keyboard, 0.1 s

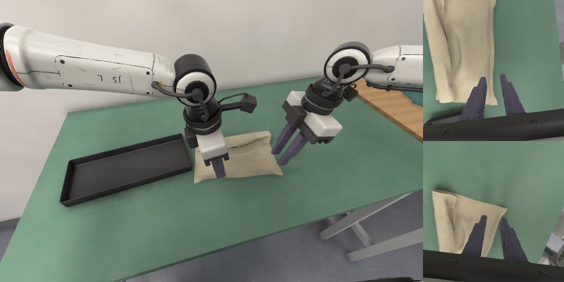R 190 391 300, -18 98 -4, 21 0 -98, 28. L 19 392 262, 18 98 4, 23 0 -97, 28. Base. Camera 452, 0 74 67, 100 0 0

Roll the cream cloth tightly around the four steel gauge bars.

R> d1 f4 s2 L> a1 f5 w1
